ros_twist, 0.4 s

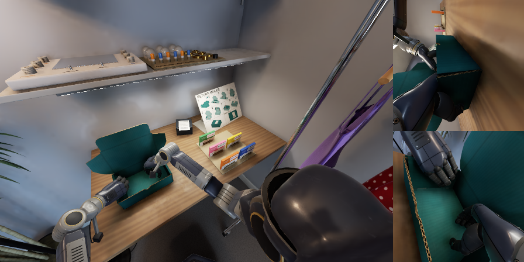R 557 -56 17, 0 0 -100, 77 64 0, 38, tips 15 21 124, 21 72 125, 4 75 125, -12 76 121, -27 78 109. L 567 114 32, 78 2 -63, -5 100 -3, 18, tips 12 -32 123, 20 -66 125, 4 -63 126, -13 -59 121, -27 -61 109. Base. Camera 98 -45 651, 66 -40 -64, -52 -86 0

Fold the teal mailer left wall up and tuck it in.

right_twist: {linear: {x: 0.004, y: 0.001, z: -0.003}, angular: {x: 0.00, y: 0.00, z: 0.00}}
right_gripper: {position: 0.054}
right_thumb: {thumb_x: 0.000, thumb_y: -0.003, thumb_z: 0.000}
right_index: {index_x: 0.000, index_y: 0.005, index_z: 0.002}
right_middle: {middle_x: 0.000, middle_y: -0.002, middle_z: 0.002}
right_ring: {ring_x: 0.000, ring_y: 0.000, ring_z: 0.000}
right_little: {little_x: 0.000, little_y: 0.000, little_z: 0.000}
left_twist: {linear: {x: 0.004, y: 0.002, z: 0.045}, angular: {x: -0.24, y: -0.02, z: 0.00}}
left_gripper: {position: 0.002}
left_thumb: {thumb_x: 0.000, thumb_y: 0.000, thumb_z: 0.000}
left_index: {index_x: 0.000, index_y: 0.000, index_z: 0.000}
left_middle: {middle_x: 0.000, middle_y: 0.000, middle_z: 0.000}
left_ring: {ring_x: 0.000, ring_y: 0.000, ring_z: 0.000}
left_little: {little_x: 0.000, little_y: 0.000, little_z: 0.000}
cmd_vel: {linear: {x: 0.000, y: 0.000}, angular: {z: 0.000}}
